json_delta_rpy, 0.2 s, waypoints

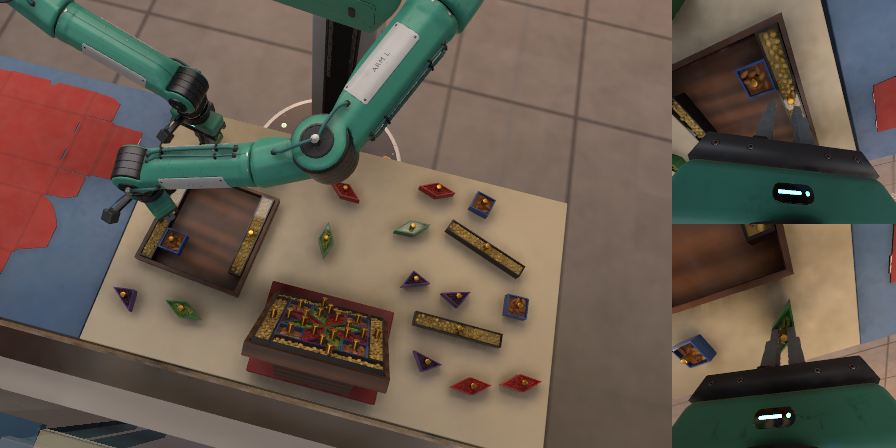R 339 -207 51, 0 0 -100, -10 -100 0, 11. L 550 -203 78, 2 1 -100, -50 -87 -2, 24. Base. Camera 806 247 1139, -33 -7 -94, -35 93 5

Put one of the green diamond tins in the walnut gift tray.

{"right": {"position": {"x": 1.5, "y": 0.7, "z": 16.8}, "rotation": {"roll": 0.0, "pitch": 0.0, "yaw": 0.2}, "grip": 0.00}, "left": {"position": {"x": -4.5, "y": 49.1, "z": 8.7}, "rotation": {"roll": -0.1, "pitch": 0.3, "yaw": 0.3}}}
